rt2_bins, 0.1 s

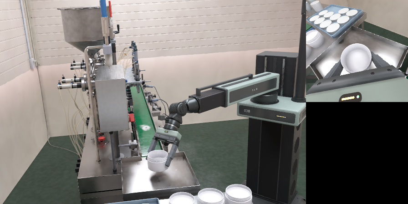R 881 -164 157, 71 4 -71, 5 -100 0, 91. Camera 1861 621 824, -74 -60 -30, -62 79 -5

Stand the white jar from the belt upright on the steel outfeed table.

0 129 128 122 128 128 128 53
